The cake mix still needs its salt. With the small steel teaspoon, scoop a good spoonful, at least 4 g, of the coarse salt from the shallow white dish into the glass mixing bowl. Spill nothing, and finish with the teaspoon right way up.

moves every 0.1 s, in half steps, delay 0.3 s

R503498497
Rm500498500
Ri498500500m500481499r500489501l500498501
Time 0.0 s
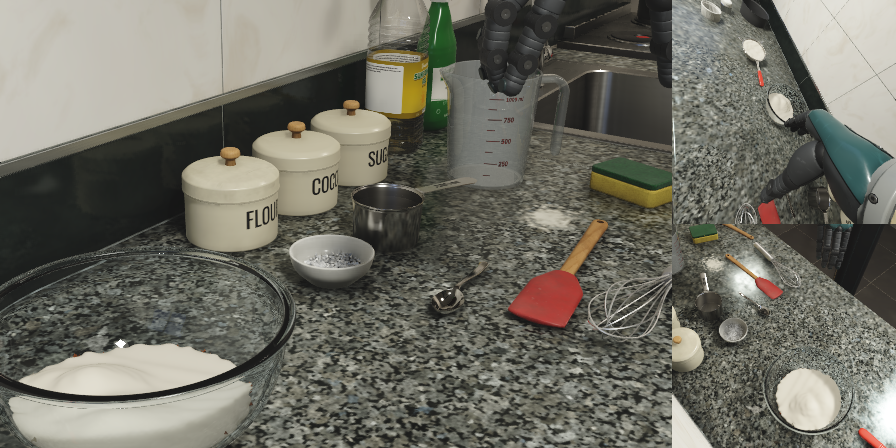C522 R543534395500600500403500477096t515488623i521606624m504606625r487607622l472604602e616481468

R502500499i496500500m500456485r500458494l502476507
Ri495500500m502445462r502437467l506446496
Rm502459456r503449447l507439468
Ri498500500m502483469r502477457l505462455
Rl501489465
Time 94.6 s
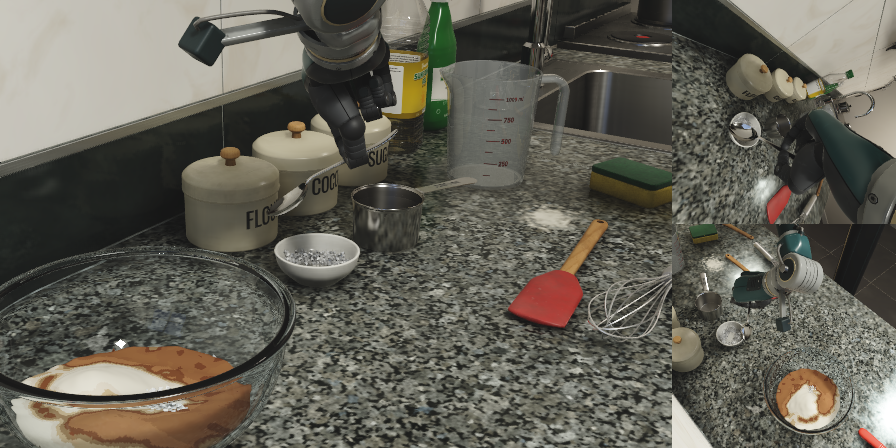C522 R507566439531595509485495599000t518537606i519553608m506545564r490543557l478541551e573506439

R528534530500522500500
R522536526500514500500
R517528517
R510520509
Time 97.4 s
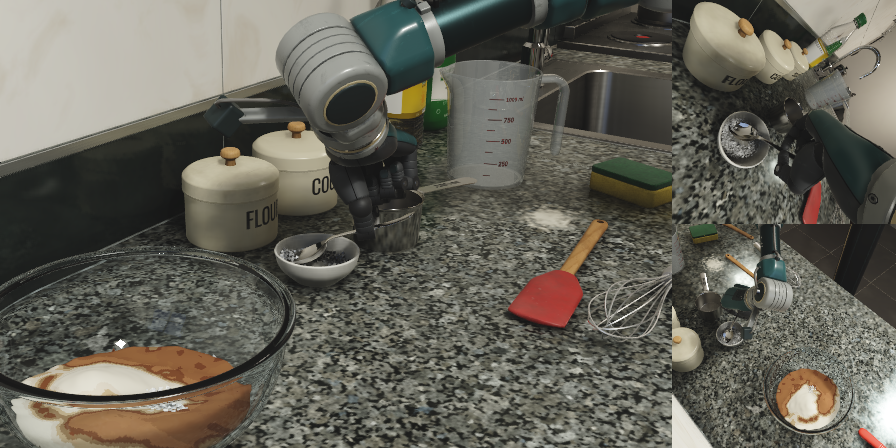C522 R511588450521598505513492599000t518537606i519553608m506545563r490543556l478541551e574516442

R507512495505498530500
R510510498504496533500
R513510500504496533500
R514508503506494532500
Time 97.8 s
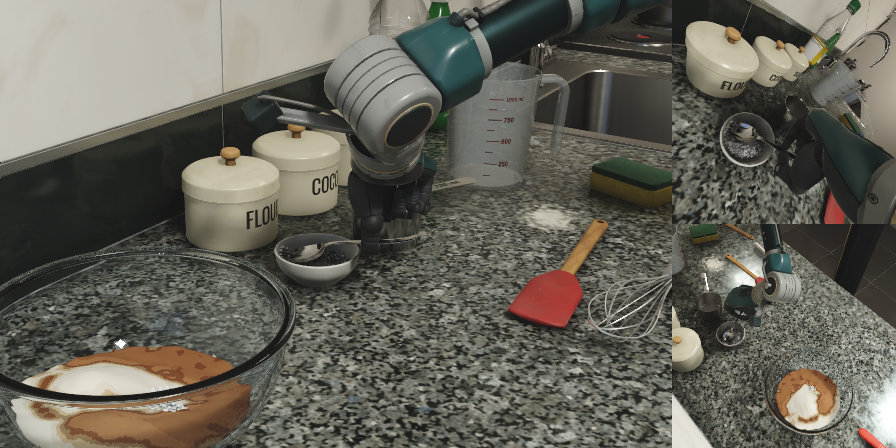C522 R511591450499600509514491599000t518537606i519553608m506545563r490543556l478541551e580517449

R514504503506490532500
R517500504504488533500
R517496504502488533500
R512492504502490527500
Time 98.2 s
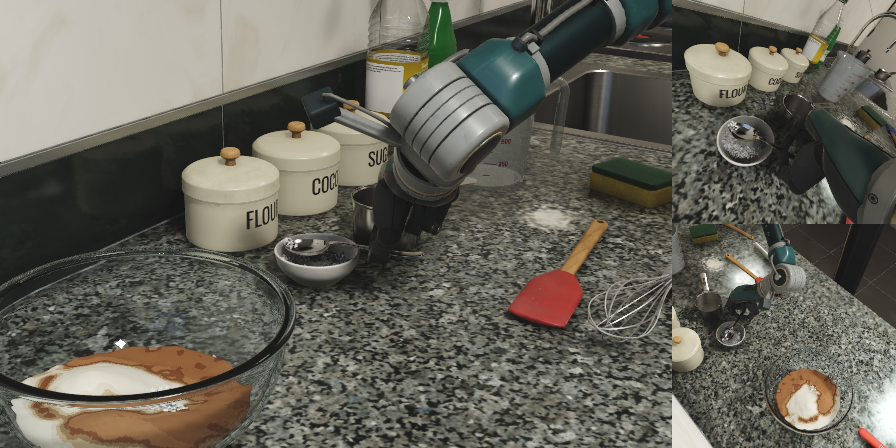C522 R512593451471595513511490599000t518537606i519553608m506545563r490543556l478541551e589518458

R510492503501492519500
Re509494507
hold
R501496497501500502500
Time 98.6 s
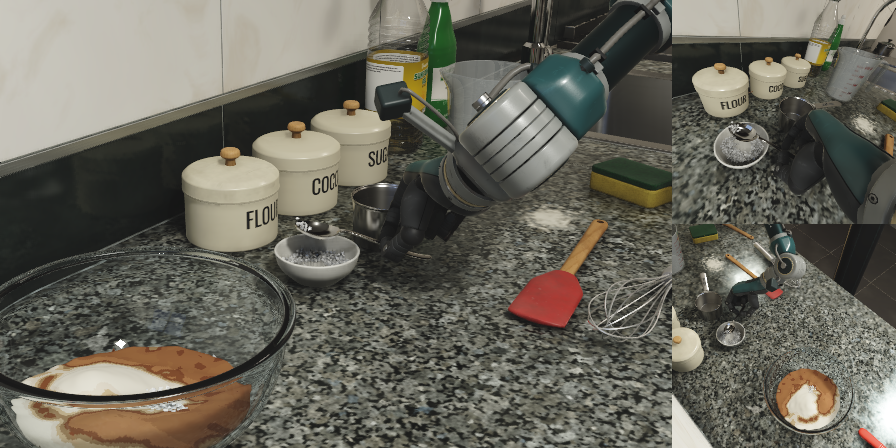C522 R514592452453588512506490599000t518537606i519553608m506545563r490543556l478541551e595518463

hold
hold
hold
hold
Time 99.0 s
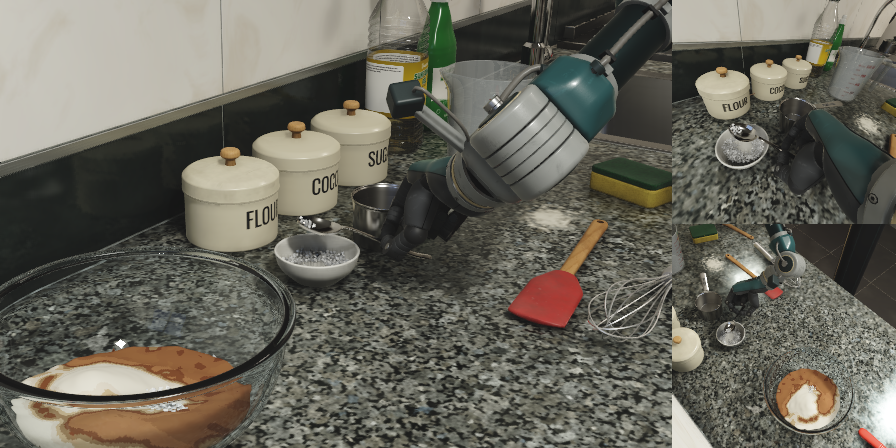C522 R514592452450586511505490599000t518537606i519553608m506545563r490543556l478541551e596517464

hold
hold
hold
hold
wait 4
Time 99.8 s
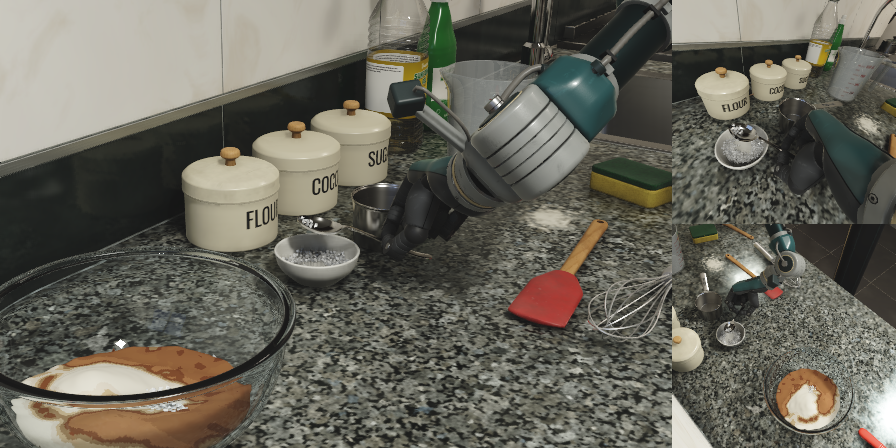C522 R514592452450586511506490599000t518537606i519553608m506545563r490543556l478541551e597517464

hold
hold
hold
hold
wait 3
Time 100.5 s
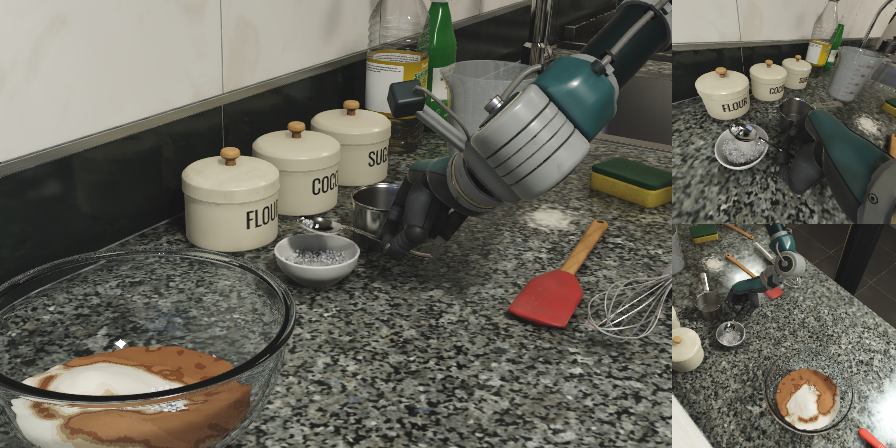C522 R514592452450586511506490599000t518537606i519553608m506545563r490543556l478541551e597517464

hold
hold
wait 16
R502496499499498498500
R502490499497496497500
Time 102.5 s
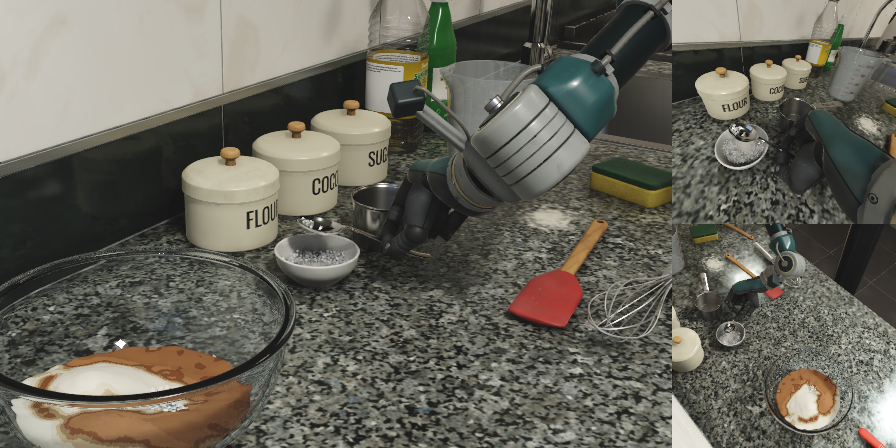C522 R514592452450586511506490599000t518537606i519553608m506545563r490543556l478541551e597517464

R501484497496494495500
R499478496494490496500
R495472493494482496500
R494468489494476496500
R487464483497472499500
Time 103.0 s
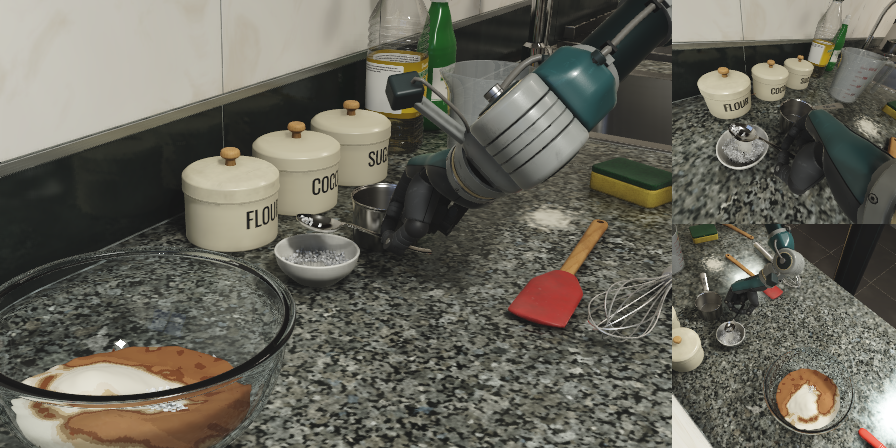C522 R514590452452588508503492600000t518537606i519553608m506545563r490543556l478541551e598517465

R483464477498468501500
R477466466498464501500
R472466459500462500500
R469470452502462499500
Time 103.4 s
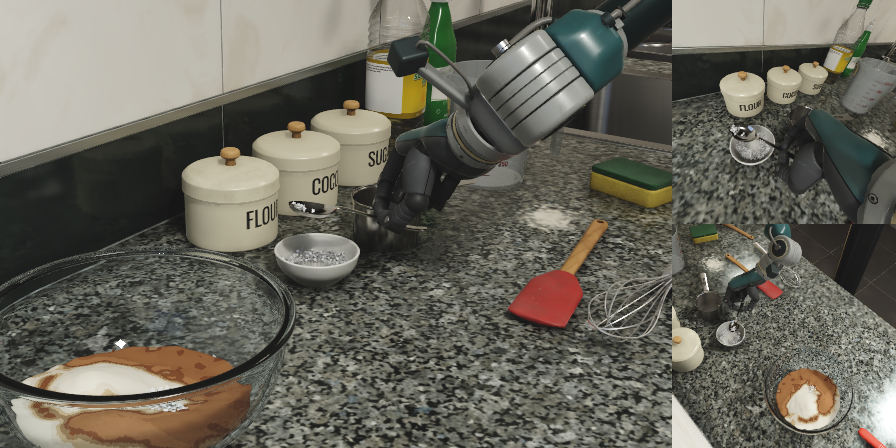C522 R512584449454589497486496599000t518537606i519553608m506545563r490543556l478541551e603515468

R467474446501462497500
R464476443501464497500
R463478441501464497500e475490484
R463482441503464497500e471488479
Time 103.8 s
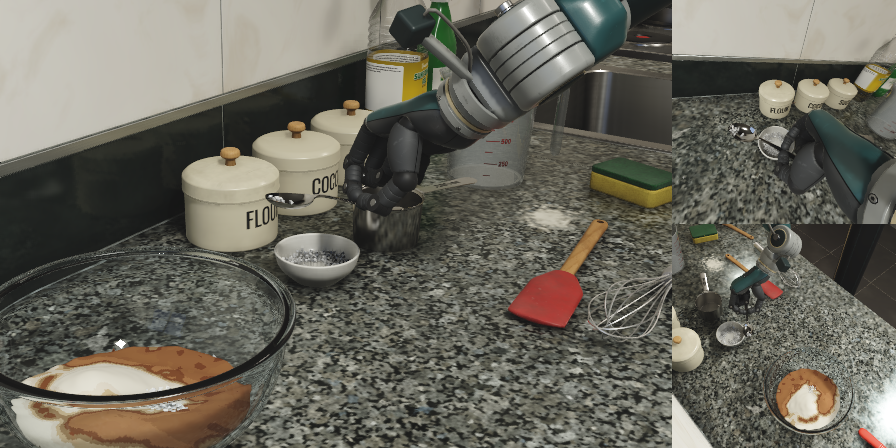C522 R505577441458589485459496591000t518537606i519553608m506545563r490543556l478541551e604514469

R461484442505464496500e468486478
R461488442505464496500
R463488441507464495500
R467490446510468492500
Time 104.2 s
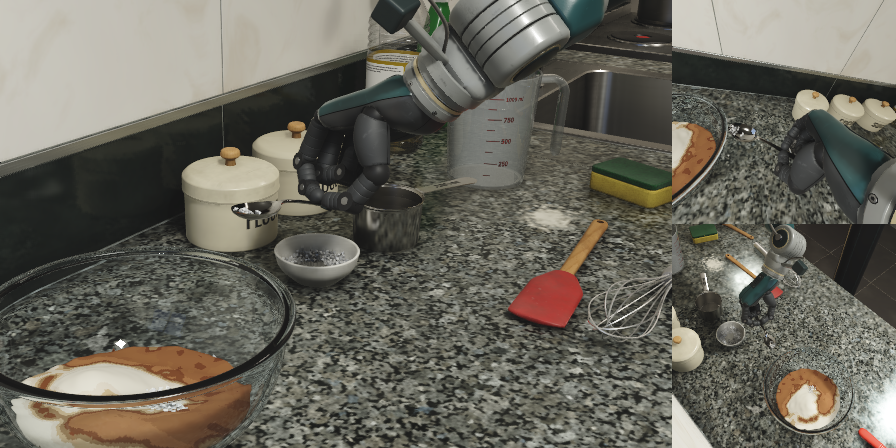C522 R497573428466591476435496576000t518537606i519553608m506545563r490543556l478541551e598512465

R469490452514472491500
R474488459517478489500
R479486465522482490500
R483486472527488488500
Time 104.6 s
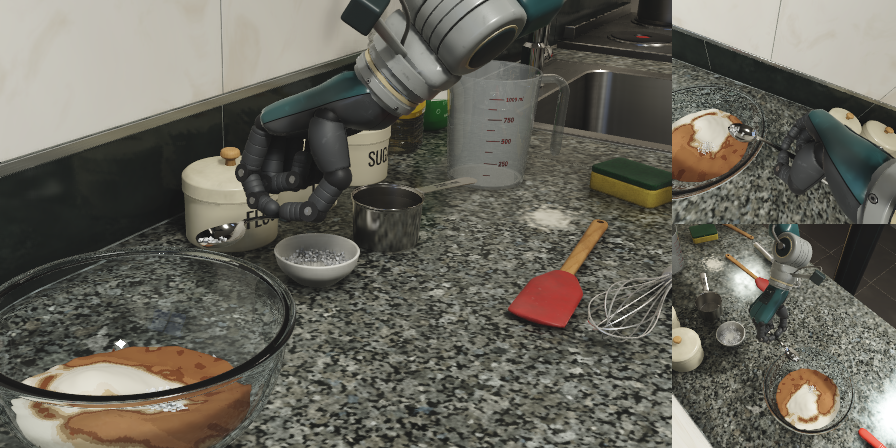C522 R489571415478594473417496556000t518537606i519553608m506545563r490543556l478541551e589510459

R488486479530492484500
R490484480532496484500
R490484480535496485500e460476438
R492484479535498485500
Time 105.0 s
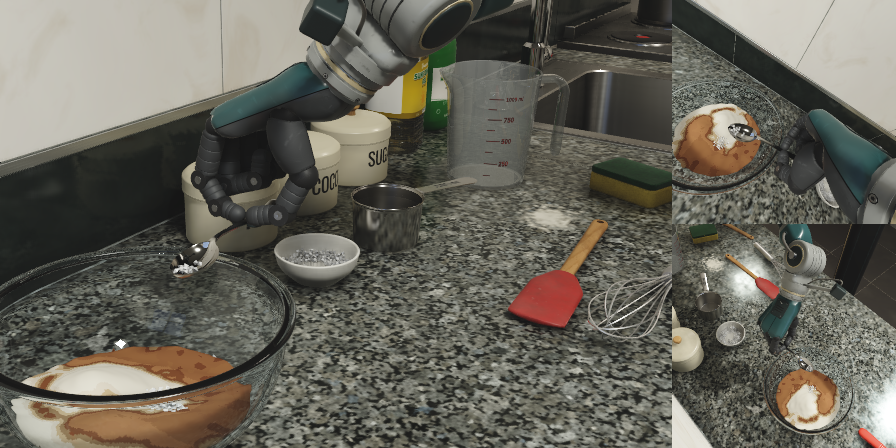C522 R483569408490599487410496543000t518537606i519553608m506545563r490543556l478541551e580507449

R493484481535498485500
R496486482535500485500
R496486482535500485500
R495488481535500485500
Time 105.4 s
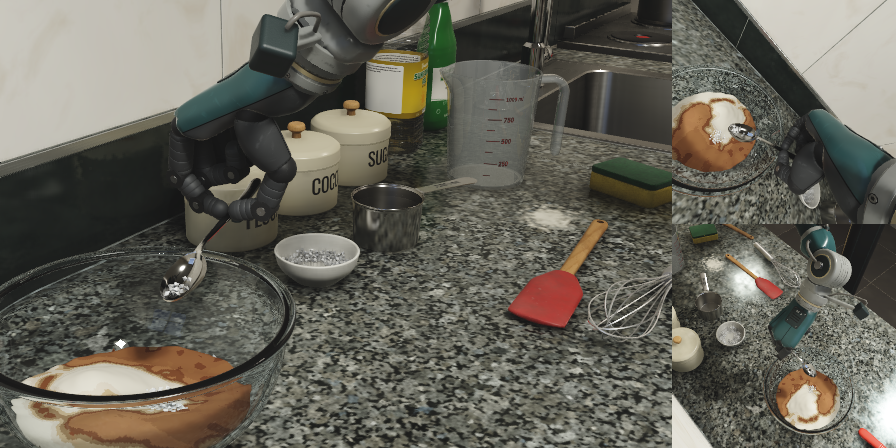C522 R481566405502599511408498540000t518537606i519553608m506545563r490543556l478541551e572502436

R495488481535500485500
R496488482535500485500
R494488483536500487500
R494490483536500487500
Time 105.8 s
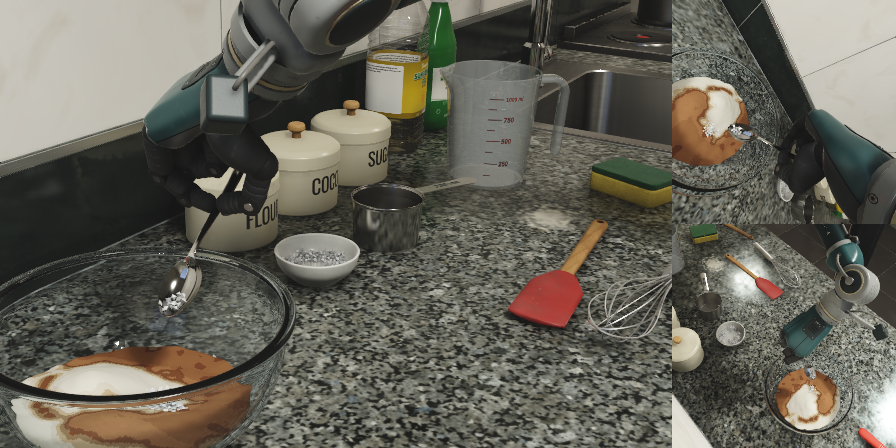C522 R480563402514592536408499539000t518537606i519553608m506545563r490543556l478541551e565501421

R496490482533500486500
R496490482533498486500
R496488484534498487500
R499490485528500490500
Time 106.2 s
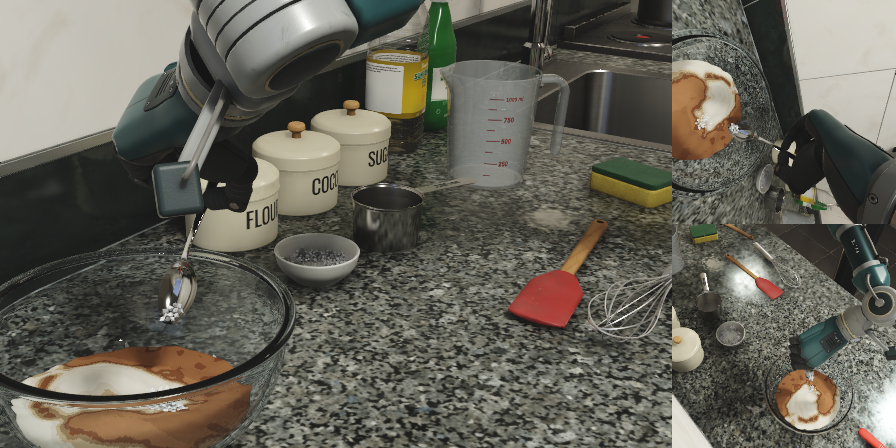C522 R479560400524577559408499539000t518537606i519553608m506545563r490543556l478541551e560503403

R500492487522500492500
R501494491515498494500
R505496496509498497500
R507496502506500498500
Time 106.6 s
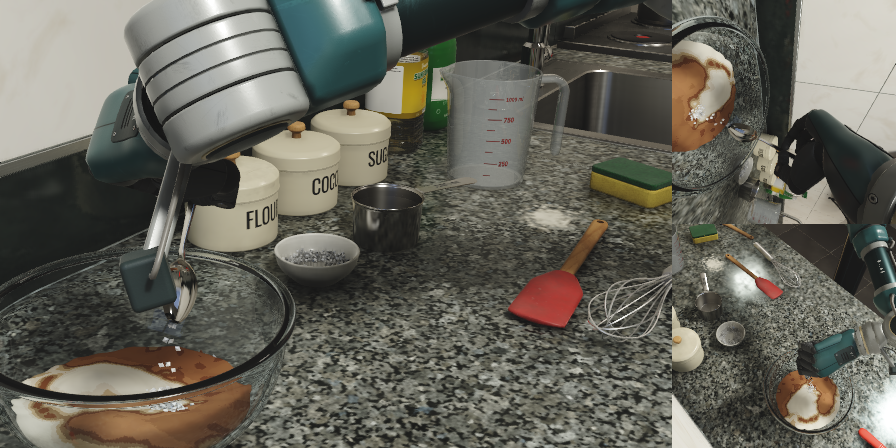C522 R477558397531559575408500539000t518537606i519553608m506545563r490543556l478541551e560511385

hold
hold
hold
hold
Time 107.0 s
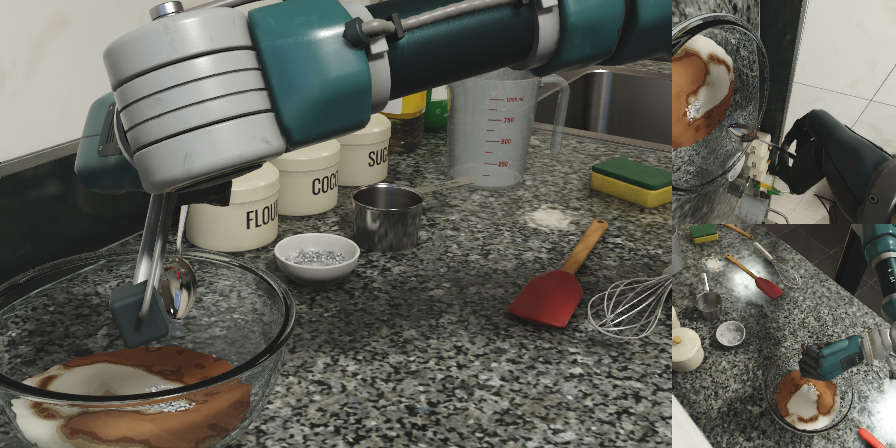C522 R477557396533551579408501538000t518537606i519553608m506545563r490543556l478541551e561517376

hold
R507494508495502504500
R510488520489504506500e491476555
R512478538482506509500e490456587
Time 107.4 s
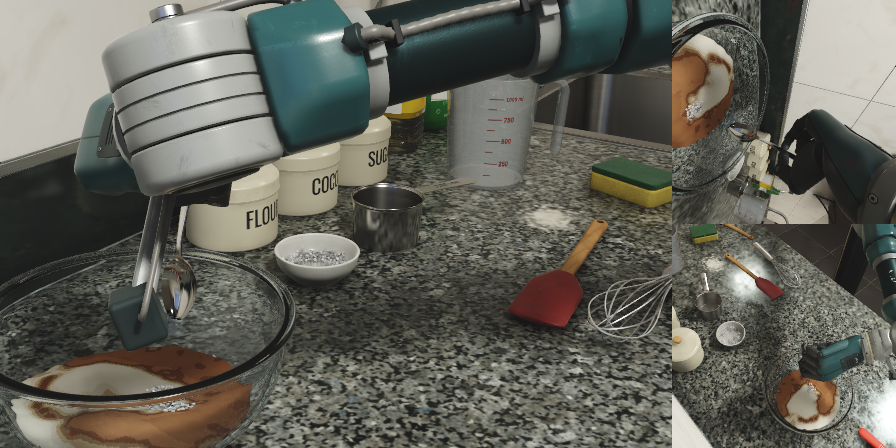C522 R477557396533551579408501538000t518537606i519553608m506545563r490543556l478541551e562518375

R514474550475508514500e493452601
R517470556470512516500e502454597
R518474553470514516500
R523482549472518517500
